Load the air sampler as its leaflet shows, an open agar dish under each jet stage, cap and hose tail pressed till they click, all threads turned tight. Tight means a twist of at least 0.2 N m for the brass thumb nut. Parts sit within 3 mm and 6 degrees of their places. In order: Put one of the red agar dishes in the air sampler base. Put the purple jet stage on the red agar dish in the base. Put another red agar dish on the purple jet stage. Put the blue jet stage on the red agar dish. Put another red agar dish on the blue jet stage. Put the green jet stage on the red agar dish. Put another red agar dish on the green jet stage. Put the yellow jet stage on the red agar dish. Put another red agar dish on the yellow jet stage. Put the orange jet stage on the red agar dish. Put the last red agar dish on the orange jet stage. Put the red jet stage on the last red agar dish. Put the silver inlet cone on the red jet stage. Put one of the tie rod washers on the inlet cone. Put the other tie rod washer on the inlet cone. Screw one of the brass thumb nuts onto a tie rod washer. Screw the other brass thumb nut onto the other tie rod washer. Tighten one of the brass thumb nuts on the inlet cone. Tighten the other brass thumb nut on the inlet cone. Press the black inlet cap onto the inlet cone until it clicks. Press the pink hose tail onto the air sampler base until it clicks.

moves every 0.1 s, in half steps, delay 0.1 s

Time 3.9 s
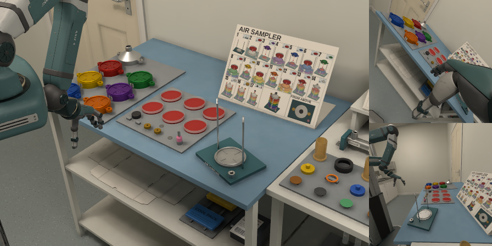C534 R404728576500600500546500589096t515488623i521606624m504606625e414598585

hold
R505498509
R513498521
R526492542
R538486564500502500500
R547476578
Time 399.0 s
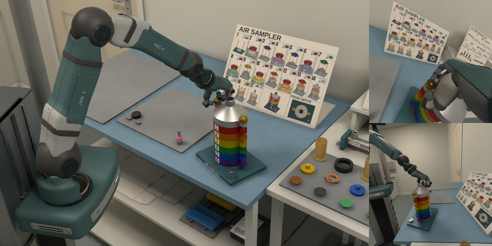C534 R509721601491598520591500541020t515522607i517570608m506544568e434620529

Rm500499505
Rt501501500i500499500
Rm500500502
hold
R502498499
hold
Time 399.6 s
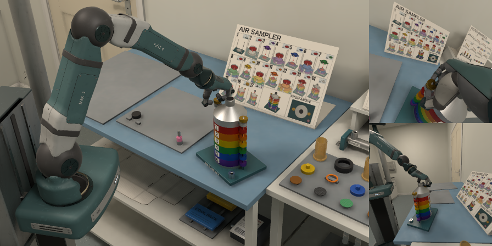C534 R509721602491598520591500541018t517524606i517570607m506543574e434620529

R502500499495494497500
R502500499488484493500
R502498499484476490500
R500498500483474491500
R500498500482472489500
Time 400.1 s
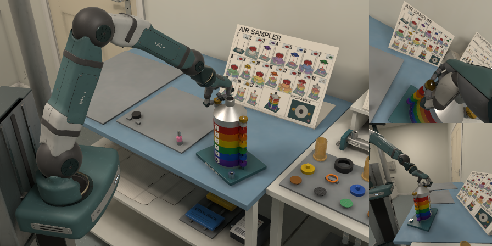C534 R509721601495599509584500554018t517524606i517570607m506544574e434620530

R500500500484472488500
R500500500485472486500
R498500501485472486500
R498498501485472486500
R500498500487472485500
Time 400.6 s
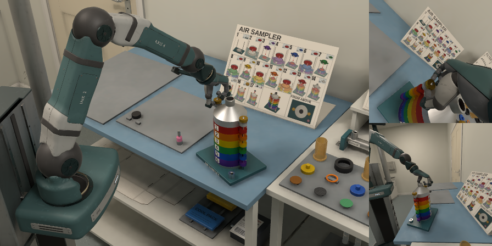C534 R510721601506600494567500574018t517524606i517570607m506544574e434620531

R500498500487472483500
R498500501488472483500
R498500501490478486500
hold
hold
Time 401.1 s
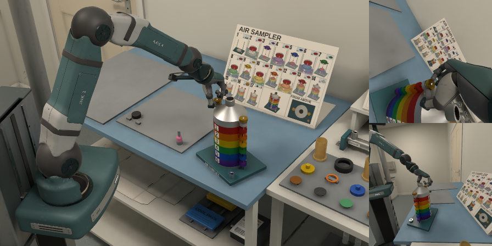C534 R510720601520597488551500586018t517524606i517570607m506544574e433620531

R500500500500500500500
Rt501511500i501490500
Rt501506498i501494498m500500499
Rt500503500i500497500m499500500
R500500500t500503498i501494497m500500499
Rt501514494i503484492m500500497
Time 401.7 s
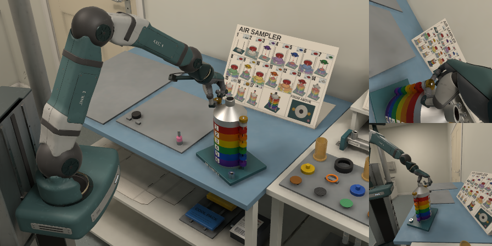C534 R510721601520597488551500586011t517528606i517565607m506543574e433620531

Rt503523488i505477486
Rt503523487i505477485m500500497
Rt503525486i505475484m500500497
R499498498503506503500m500500497
R500498500507514508500m500500497
R500498500509520514500i505476485m500500497
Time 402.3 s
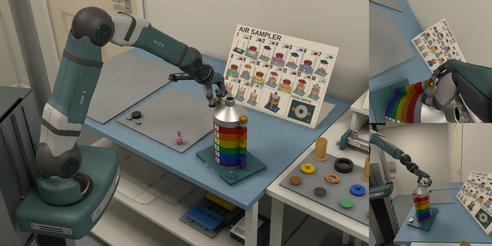C534 R510721601518598489553500585008t517531606i519563607m506544568e434620531

R500498500511524515500
R500498500511526515500m500500497
R501498498512524513500
R501498498512524511500
R501498498512524513500m500501498
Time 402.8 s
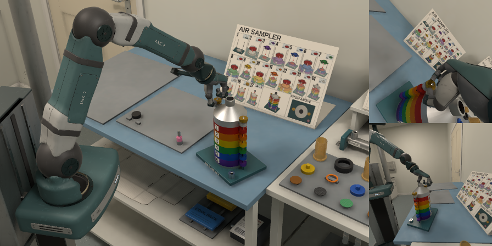C534 R509721601504600496570500572008t513531606i518563607m506544564e434620531

R503498497512526513500
R503500495514526510500
R503500495516526510500t510524485
R503500495516524510500
R503500495516524510500
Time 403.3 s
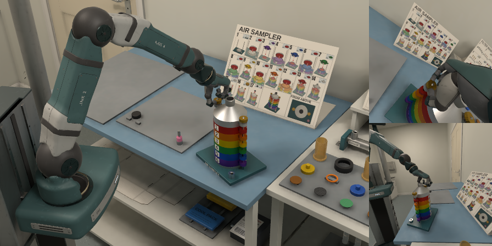C534 R509721602495599509584500555008t510531606i518563607m506545563e434620530

R505500494516526510500
R504500493512520507500t508513494i502487494
Rt502499500i500499500
R504500493502504501500t502497501i500501500
Rt502495501i500503499
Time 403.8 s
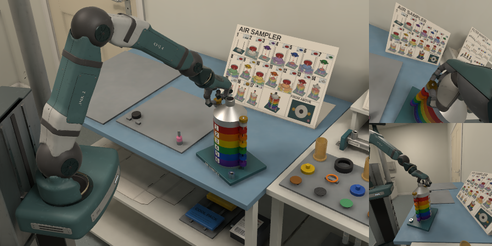C534 R508721602491598519590500543008t507531605i518565608m506545563e434620529

Rt504493501i499505499m500499503
R503500497t507493501i499505499m500499506
Rt507496500
Rt505499500i499501500m500500506
Rm500500506
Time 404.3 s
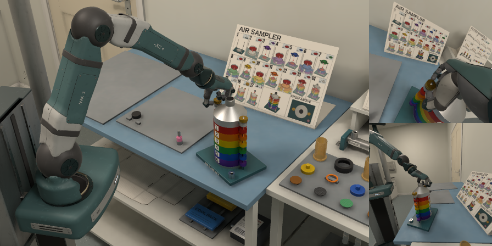C534 R509721602491598519591500541019t515523606i517571607m506544568e434620529

Rt501501500m500500505
hold
Rt501500500
Rt501500500m500500501
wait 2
R498500501
hold
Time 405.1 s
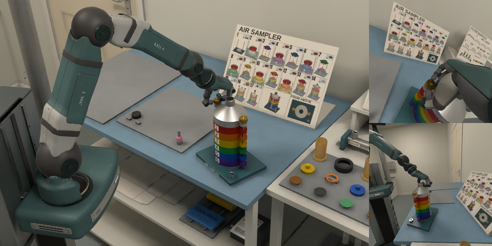C534 R509721602491598519591500541018t517524606i517570607m506543574e434620529

hold
R499498498
hold
R500500500500498500500
R502500499493490496500
R502500499485480492500
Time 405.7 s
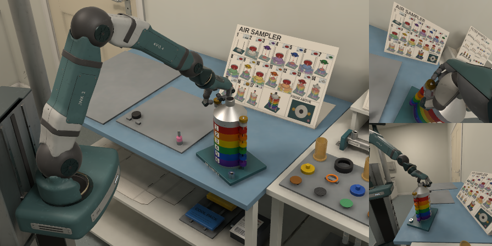C534 R509721601491598519590500543018t517524606i517570607m506543574e434620529

R502500499483474491500
R500500500482472489500
R498500501484472488500
R498500501484472488500
R500498500485472486500
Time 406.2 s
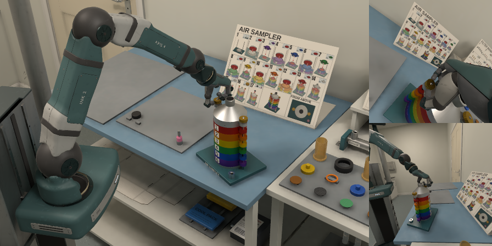C534 R509721601498600502578500563018t517524606i517570607m506543574e434620530

R500498500485472486500
R500500500487472485500
R501500502487472485500
R499500502487472483500
R498500501489474485500
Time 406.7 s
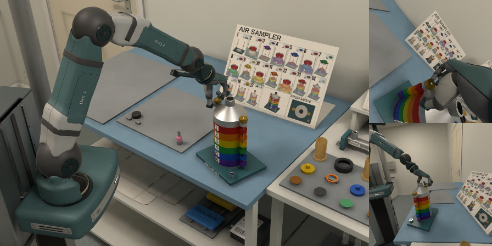C534 R510721601513599491559500581018t517524606i517570607m506543574e434620531

R498500499493484490500
hold
hold
Rt501506500i501494500
Rt501508500i501496500
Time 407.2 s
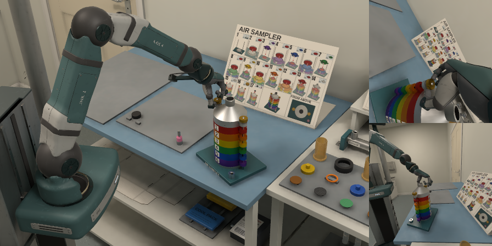C534 R510721600520597488551500586018t517524606i517570607m506543574e433620531

Rt501510496i502491496m500500498
Rt500506500i500501500m500501500
Rt500504497i501492497m500500499
Rt501513493i503483492m500500497
Rt503521487i505476485
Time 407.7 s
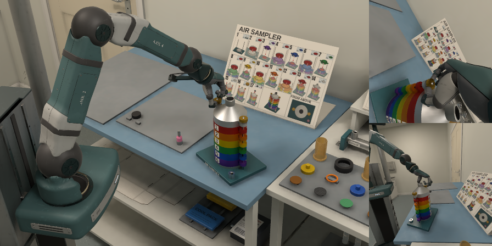C534 R510721600520597488551500586010t518530606i518566607m506544573e433620531

R500498500i504477486m500500497
Rt503524487i505476486m500500497
R500496500504510505500m500500497
R500498500510520512500m500500497
R502498499511526515500m500500497
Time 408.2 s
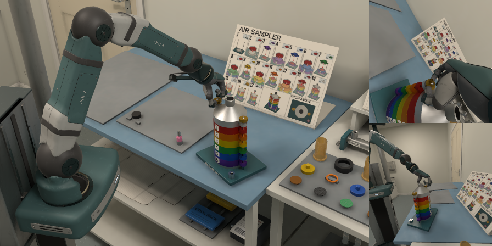C534 R510721601517598489555500584008t518531606i518564607m506544568e434620531

R501498498511526515500
R501498498513528515500m500500497
R501498498515528514500
R501500496514528512500
R503500495514526512500t507525485m500501498
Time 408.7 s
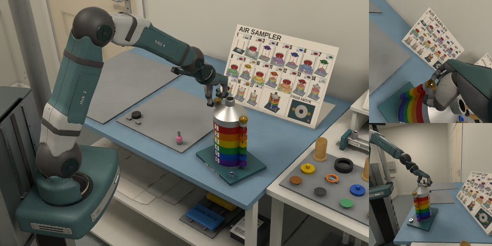C534 R509721601502600499573500568008t513531606i518563607m506544564e434620531

R503500495514526512500
R503500495514528512500
R505500494516528512500
R504500493516526510500t510519491i504482490
R504500493510518505500t504507497i501493497
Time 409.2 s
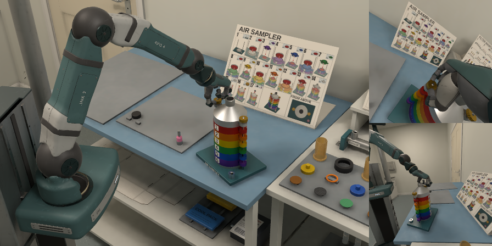C534 R508721602493599513587500550007t509531606i518563607m506545562e434620530

Rt502498500i500501500
Rt502496501i500502500
Rt501494501i499503500
R501500498t504493502i499505500m500499505
Rt506495500i499505500m500499506
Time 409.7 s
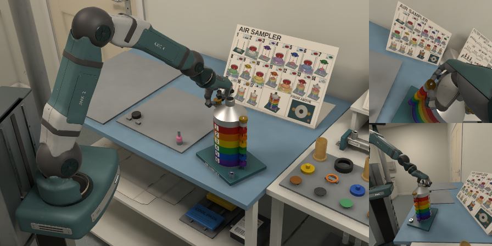C534 R509721601492598516589500545014t509527606i517567608m506545562e434620530

Rt506498500i500503500m500501507
R500500500500500500500t504500499m500500506
Ri500499500m500500505
Rm500499504
hold
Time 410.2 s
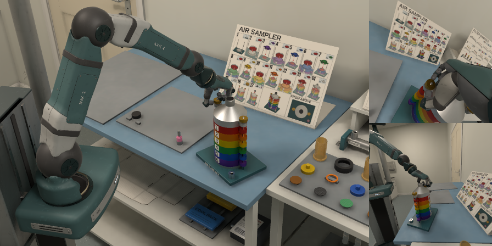C534 R509721601492598516589500545019t516523606i517570608m506544572e434620530

hold
R500500500492488494500
R500500500484476490500
R500500500481470487500
R499500502481468487500
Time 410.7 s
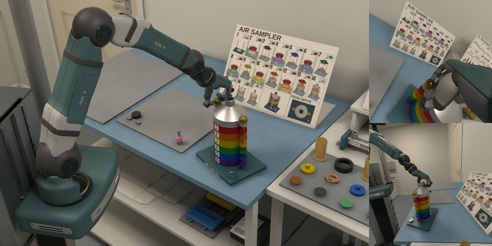C534 R509721601496600507582500557018t516523606i517570608m506543574e434620530

R499498502483468484500
R500498500483468484500
R500498500485468484500
R500500500485468484500
R498500501486468481500
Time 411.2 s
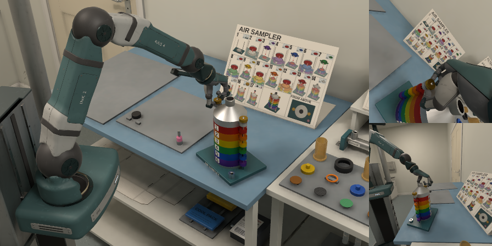C534 R510721601511599492562500578018t516523606i517570608m506543574e434620531

R498500501488472483500
R500498500492482488500
hold
R500500500
Rt501506500i501494500
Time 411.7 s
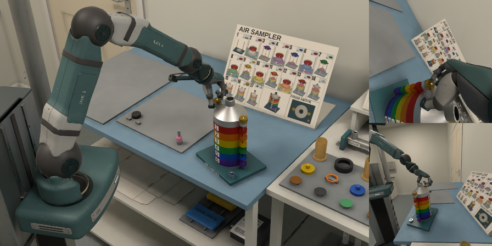C534 R510721601521597488550500586018t516523606i517570608m506543574e433620531

Rt501508500i500497499
Rt501511497i502490496m500500498
Rt501507500i500501500m500500501
Rt500504497i501492497m500500499
Rt501514493i503483492m500500497
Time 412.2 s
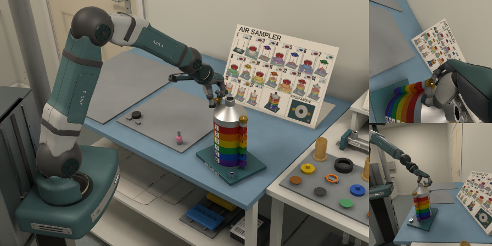C534 R510721600521597488551500586010t517530607i517566607m506543574e433620531

Rt502521487i505475485
Rt503521488i505477486m500500497
R498498501501502502500t503524487i505476485m500500497
R498498501504510507500m500500497
R500498500508520512500m500500497
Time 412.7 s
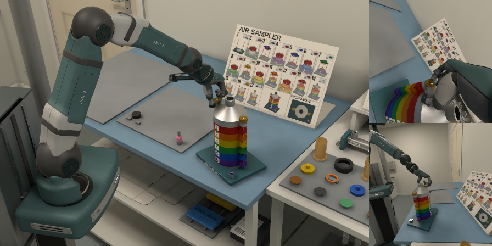C534 R510721601518598489553500585008t517531606i518564607m506544568e434620531

R500498500511524515500m500500497
R499498498511526515500
R499500498513526515500t505524486m500500497
R501500498515528514500
R501500498514528512500
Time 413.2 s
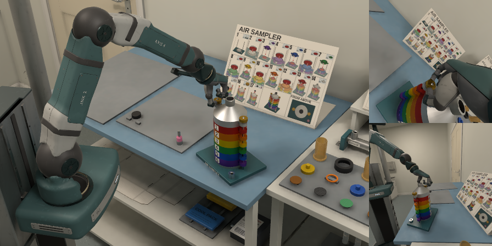C534 R509721601503600497571500570008t514531606i519563607m506544564e434620531

R501500498514526512500t507524485i504477486m500501499
R501498496514526512500
R503500495516526512500
R503500495516526510500
R503498495516526510500t509519491i502481490
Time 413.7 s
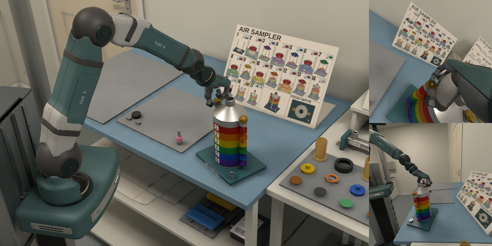C534 R509721602494599511585500552007t510532605i519563607m506544563e434620530

R503500495510518505500t504506498i500493497
Rt501498500i499500500
R503500495500502500500t501495501i499502499
Rt501494501i499503499
Rt505493500i498505499m500499505
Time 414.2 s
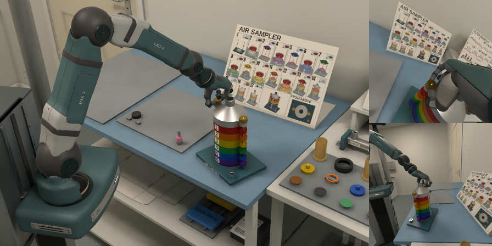C534 R509721601492598516589500545013t509528606i519566608m506544563e434620529

R501500498t506495500i498505500m500500506
Rt506498500i498503500m500501507
Ri499500500m500500506
Rm500499505
Rt501500500
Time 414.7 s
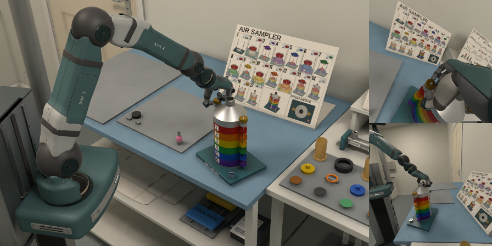C534 R509721601492598516589500545018t516524606i517570607m506544572e434620529

Rt501500500m500500502
hold
R500500500498498501500
R499500502493488496500
R499500502484476490500
R499500502481470487500
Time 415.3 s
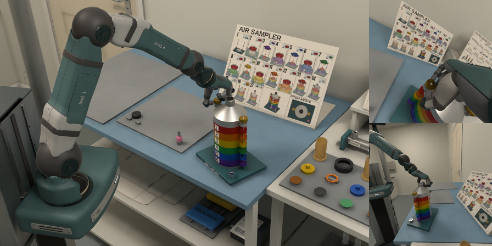C534 R509721601494599510585500553018t517524606i517570607m506544574e434620530

R500498500481468487500
R500498500481468487500
R500498500483468486500
R499500502485470484500
R499500502487470483500
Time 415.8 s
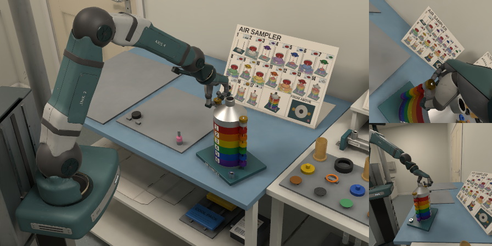C534 R509721601507600494566500575018t517524606i517570607m506544574e434620531

R500500500486470481500
R500498500488470481500
R498500501492482488500
R498500501
R500500500
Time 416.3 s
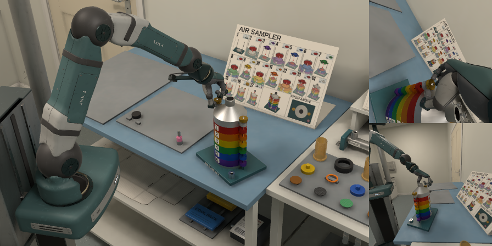C534 R510721601520597488551500586018t517524606i517570607m506544574e434620531

R500500500500500500500t501506500i501495500
Rt501508500i501497500
Rt501510497i502491497m500500498
Rt500502500i500496500m499500500
Rt500500499i500497499
Rt501510496i502488495m500500498
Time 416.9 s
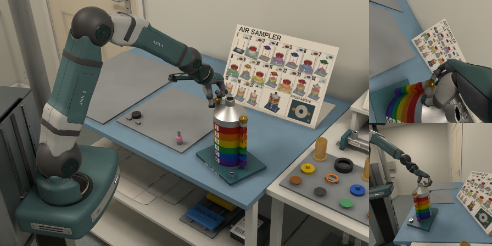C534 R510721601520597488551500586011t517528606i518565607m506544574e434620531

Rt502521489i504480488m501500497
Rt503524487i505478486m501500497
Rt503525487i504477486m500500497
Rt503525487m500500497
R500498500501502502500m500500497
R500498500504510507500t503525486m500500497
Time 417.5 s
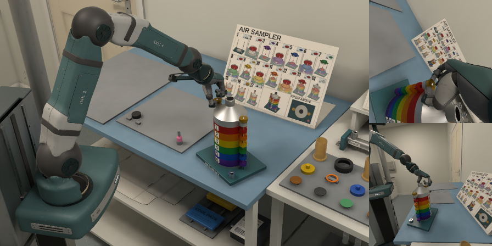C534 R510721601520597488551500586008t518530606i519563607m506544568e434620531

R500498500508520512500
R500500500511524515500m500500497
R500500500511526515500
R502500499513526515500
R501500498512526513500t506525485i504477486m500501498
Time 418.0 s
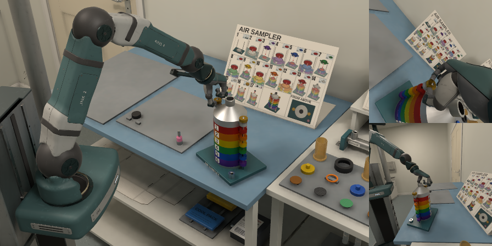C534 R509721601505600495568500573008t514531606i519563607m506544565e434620531

R501498498514526512500
R501500498514528512500
R503500497514528512500
R503500495516528512500
R503500495516528510500
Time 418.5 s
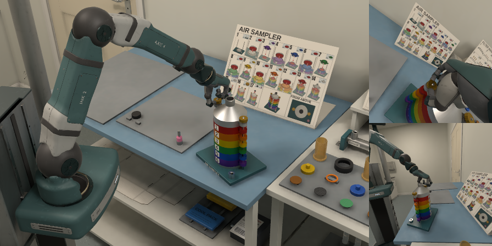C534 R508721602495600508583500556008t510531606i518563607m506545563e434620530

R505500494516526510500t509519490i503482491
R504500493510518505500t504507497i501493497
R505498490505508503500t496499500i500501500
Rt496496501i499503500
R503500495t496495500i499504499
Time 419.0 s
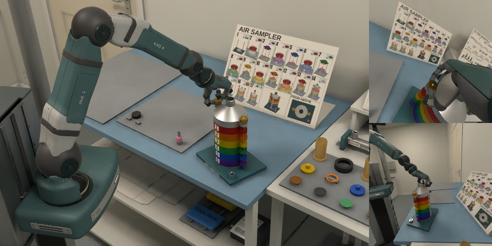C534 R509721602492598516589500545011t512529607i519565607m506545563e434620530

Rt500494501i498505500m500499505
Rt504495499i498505500m500498507
Rt505498500i499503501m500498508
Rt504500499i500501500m500500506
R498500501m500501504
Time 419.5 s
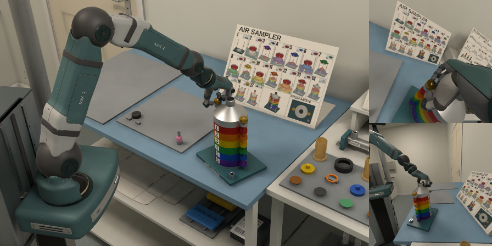C534 R509721601492598516589500545018t515523607i517571608m506543571e434620530

Rt502500500
Rt501500500
Rm500500501
R502496499
R502480499
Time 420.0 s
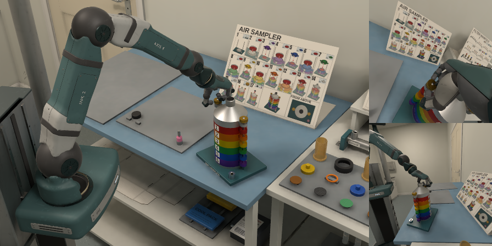C534 R509721602491598516589500545018t517524606i517570607m506544574e434620530

R501460498
R503436491499500498500
R511422482498500499500t500499500i500501500
R524424463494500495500
R537438443490500495500
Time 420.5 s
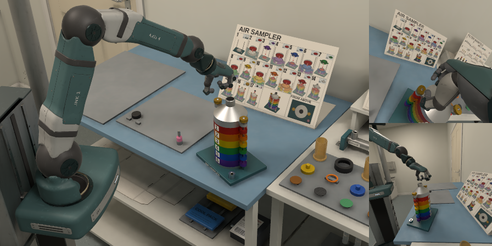C534 R511705598493599514589499545019t517523606i517571607m506544574e429616524

R547462427488500493500
R551484420488500493500
R552504417486498494500
R551518422488498493500
R541544437490500495500
